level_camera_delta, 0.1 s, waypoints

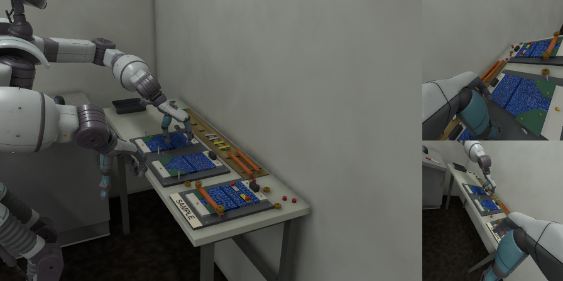R -242 629 1055, 0 100 1, 49 -1 87, 119, tips 21 -14 152, 30 130 154, 6 130 155. L -121 751 1612, 4 100 -3, -100 4 8, 42, tips 21 -15 154, 21 -101 154, 8 -54 92. Base. Camera 824, 1 42 91, 100 -2 0

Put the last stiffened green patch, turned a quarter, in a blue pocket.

R500500501500500500500t500500500i500500500m500500500 L500500570501519500499t500500500i500500500m500500500 B500500500
